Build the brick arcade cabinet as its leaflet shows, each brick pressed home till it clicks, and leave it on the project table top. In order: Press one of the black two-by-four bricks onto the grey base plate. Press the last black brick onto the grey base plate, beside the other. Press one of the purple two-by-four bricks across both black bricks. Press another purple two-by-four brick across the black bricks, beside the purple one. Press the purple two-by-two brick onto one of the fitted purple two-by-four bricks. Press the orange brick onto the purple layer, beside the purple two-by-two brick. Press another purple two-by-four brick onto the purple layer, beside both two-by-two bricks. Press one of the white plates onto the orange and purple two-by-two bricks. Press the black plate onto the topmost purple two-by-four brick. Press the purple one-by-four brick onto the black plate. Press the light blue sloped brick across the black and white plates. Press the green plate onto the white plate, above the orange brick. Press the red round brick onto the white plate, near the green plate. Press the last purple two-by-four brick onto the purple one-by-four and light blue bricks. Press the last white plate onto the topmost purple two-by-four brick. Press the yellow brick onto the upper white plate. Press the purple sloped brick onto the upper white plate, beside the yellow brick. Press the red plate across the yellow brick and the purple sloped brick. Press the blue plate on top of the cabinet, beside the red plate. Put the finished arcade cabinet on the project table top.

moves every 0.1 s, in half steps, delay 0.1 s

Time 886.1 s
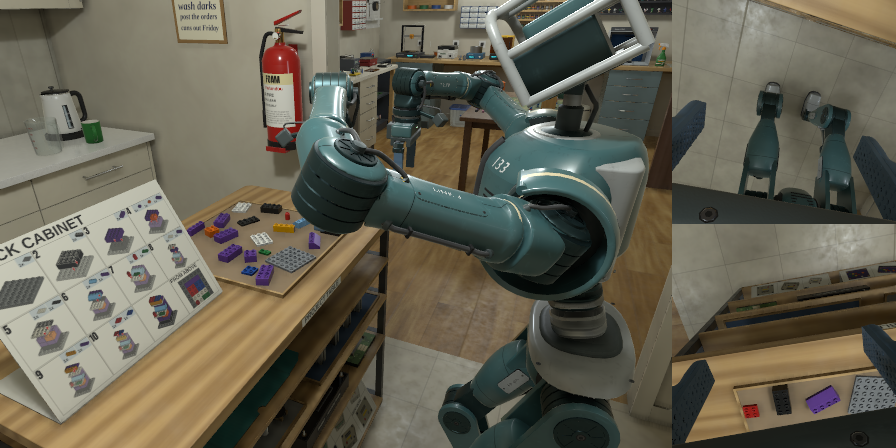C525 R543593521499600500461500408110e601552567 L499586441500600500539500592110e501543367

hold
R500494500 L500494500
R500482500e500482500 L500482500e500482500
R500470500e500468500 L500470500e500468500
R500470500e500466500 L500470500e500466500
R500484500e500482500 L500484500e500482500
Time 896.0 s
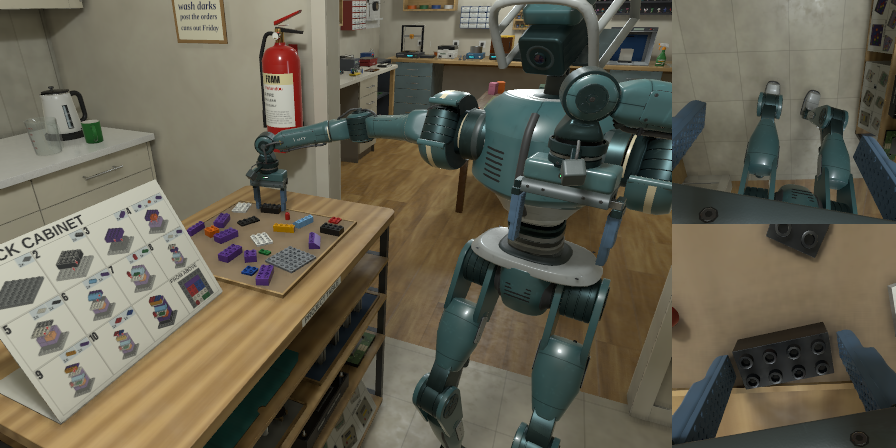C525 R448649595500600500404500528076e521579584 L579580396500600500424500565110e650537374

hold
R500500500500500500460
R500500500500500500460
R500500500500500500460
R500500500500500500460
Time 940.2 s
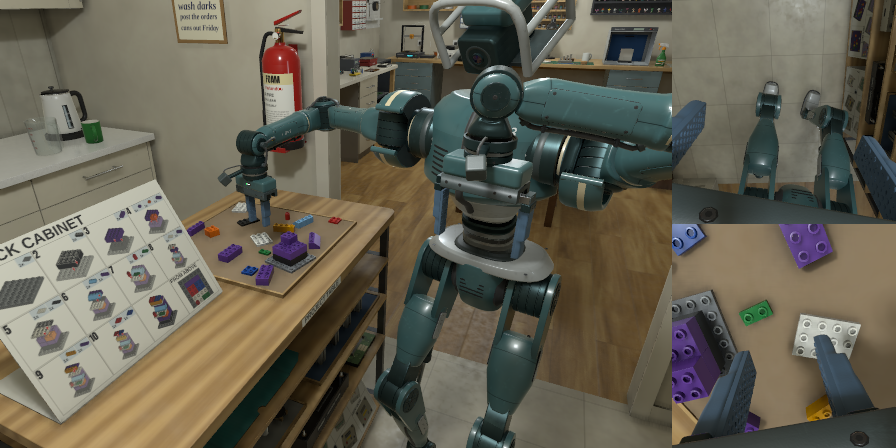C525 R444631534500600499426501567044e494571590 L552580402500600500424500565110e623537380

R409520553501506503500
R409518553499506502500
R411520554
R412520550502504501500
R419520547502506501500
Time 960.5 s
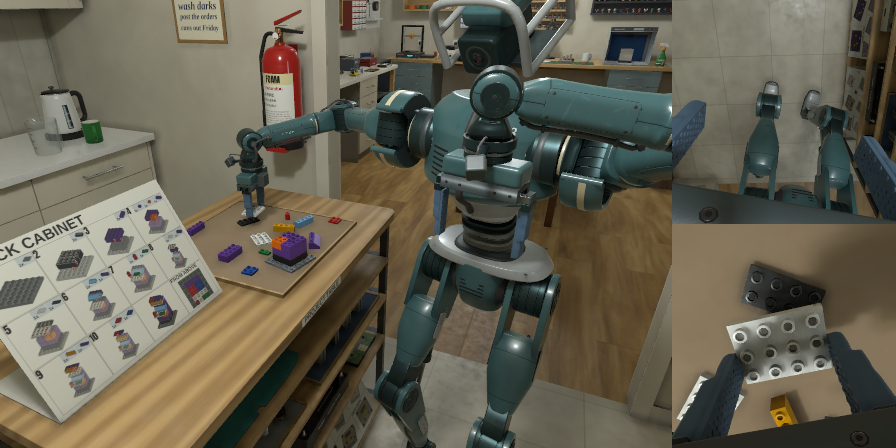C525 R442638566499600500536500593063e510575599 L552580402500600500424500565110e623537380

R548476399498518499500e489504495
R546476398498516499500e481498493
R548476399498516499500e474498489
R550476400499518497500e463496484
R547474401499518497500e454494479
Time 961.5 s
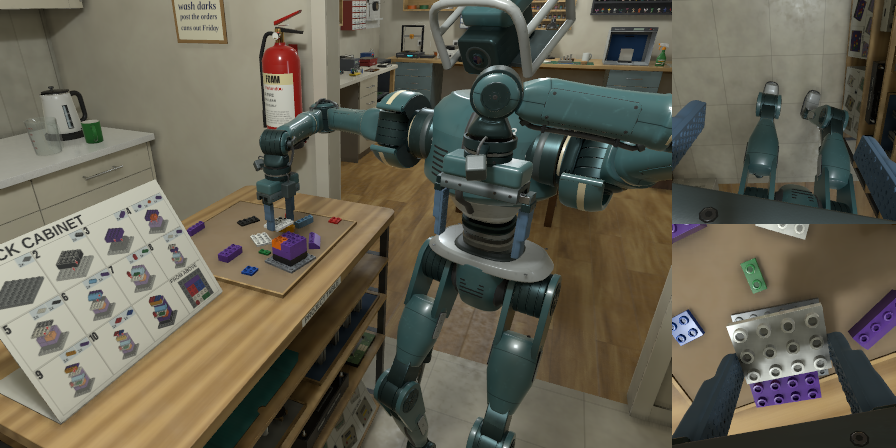C525 R466628518499600500561501579063e492572589 L552580402500600500424500565110e623537380

R506508487
hold
hold
R500508500
R501514498
R500516500
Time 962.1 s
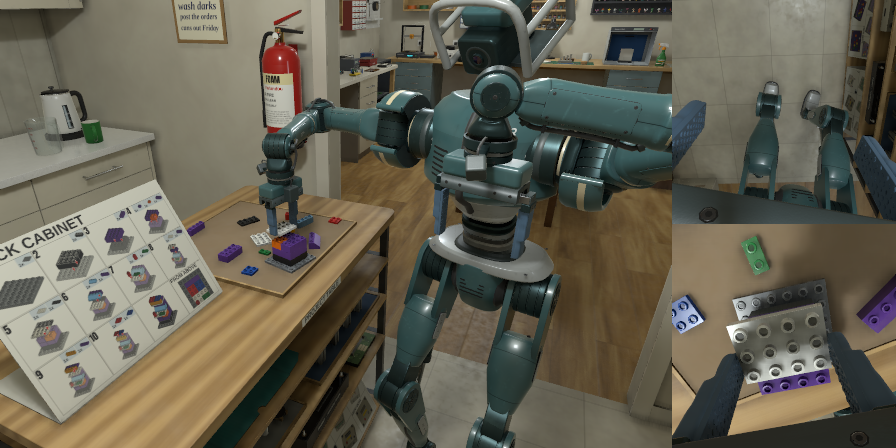C525 R467630517500600499562501578063e491572588 L552580402500600500424500565110e623537380

R498514499
R498512499500502500500
R500510500
R502514501
R502520501
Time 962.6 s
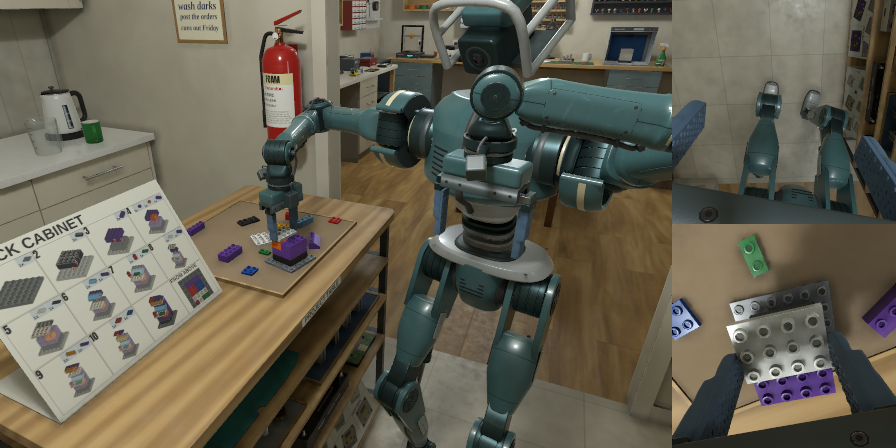C525 R466632517500600499563501578063e490571588 L552580402500600500424500565110e623537380

R502528501
R502534501
R501534503
R500522500499500497490
R499522502499500497490
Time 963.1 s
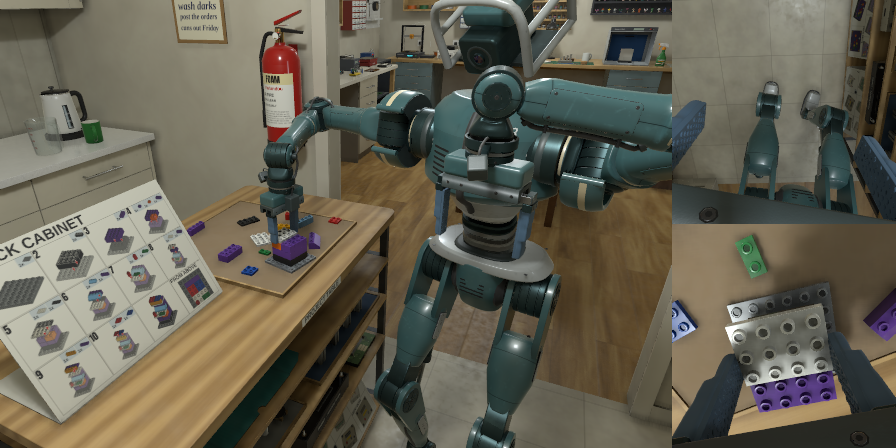C525 R467634517499600500563501578062e490571588 L552580402499600500424500565110e623537380

R500522500499500497490
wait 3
R500512500
R500504500501500498511
hold
R499500502
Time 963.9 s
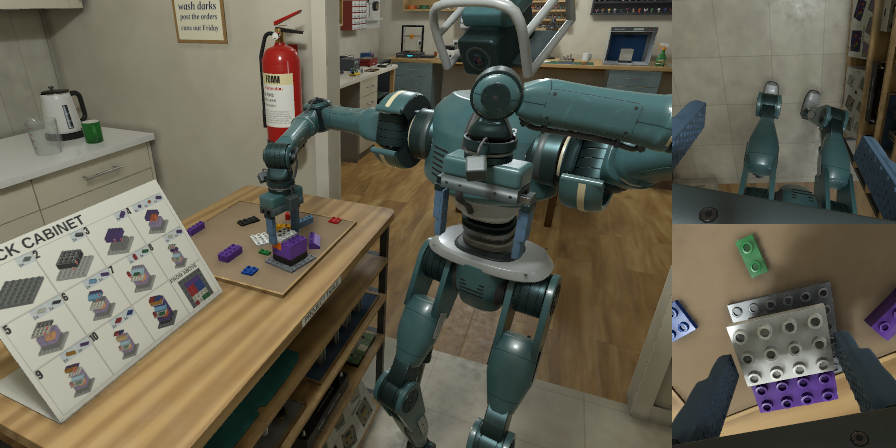C525 R466635516500600500563500578073e490571587 L552580402500600500424500565110e623537380

hold
R500496500
R498480499
R497460501
R492444512500502500503e512512508
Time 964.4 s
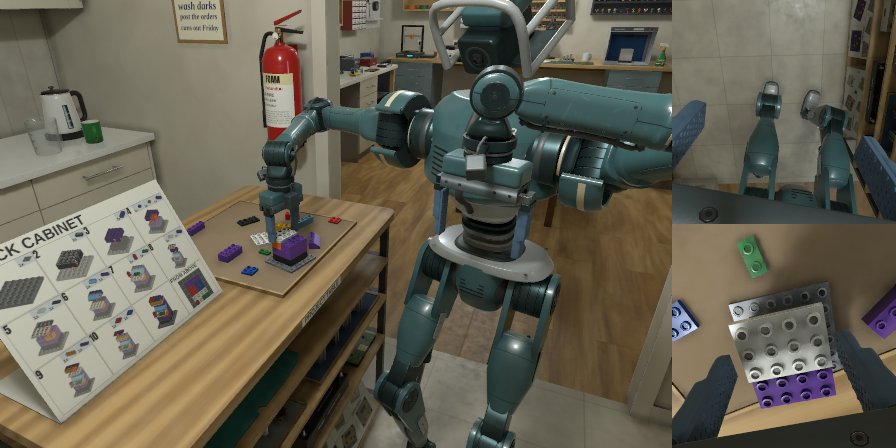C525 R466630517500600500563500578073e490571588 L552580402500600500424500565110e623537380

R486438524500504500500
R475456546500506500500
R464482563500508500500
R454508578500508500500
R450524587500508500500e546510525
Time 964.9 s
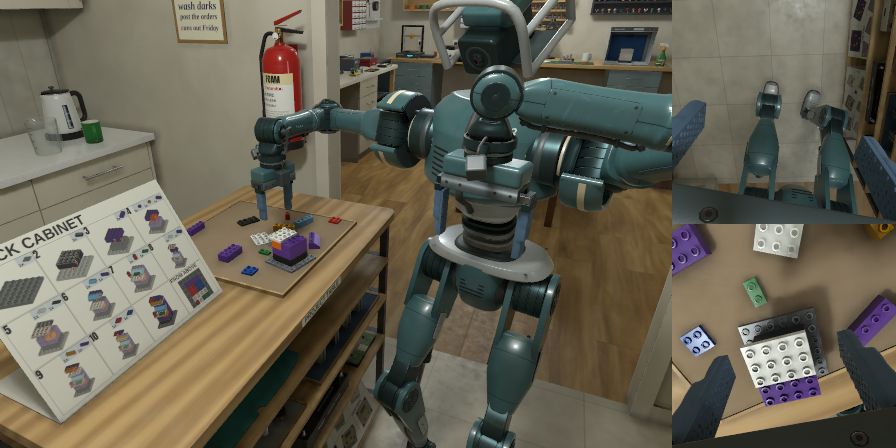C525 R459622530500600499567501574076e498574593 L552580402500600500424500565110e623537380

R447532592500510500500e541512521
R447534592500510500500e531512513
R448536590502510501500e522508509
R447536592502510501500
R448534590501508503500
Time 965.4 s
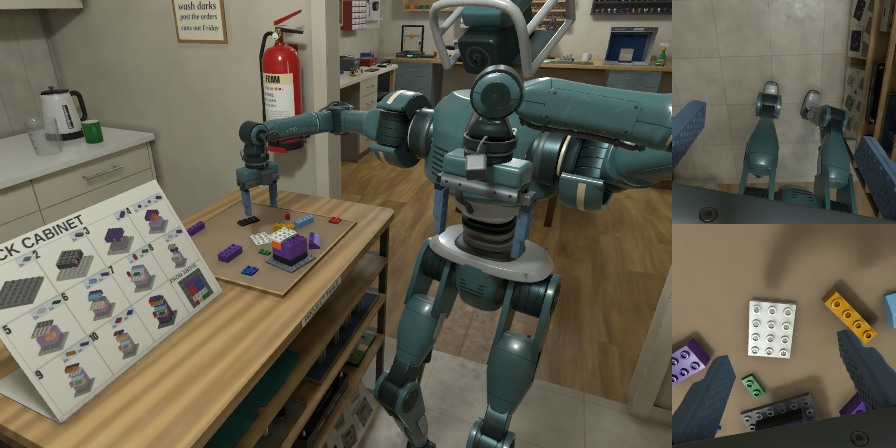C525 R445631553500600499573500568076e506576597 L552580402500600500424500565110e623537380

R448534590501508503500
R450534587502508501500e493504496
R455534576500508500500e486508493
R468528551500506500500
R481522529502504501500
